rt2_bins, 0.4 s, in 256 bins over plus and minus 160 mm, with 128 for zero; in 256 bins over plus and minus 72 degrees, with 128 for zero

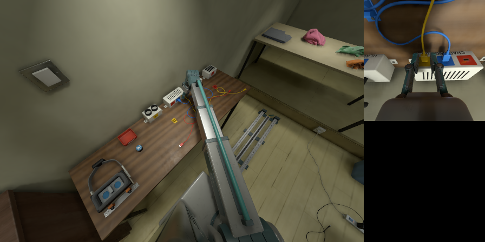R 501 677 53, 0 25 -97, -100 0 0, 26. Base. Camera 4 219 768, 37 37 -85, 70 -71 0

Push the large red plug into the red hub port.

0 83 86 151 128 128 159 186 128 128 128
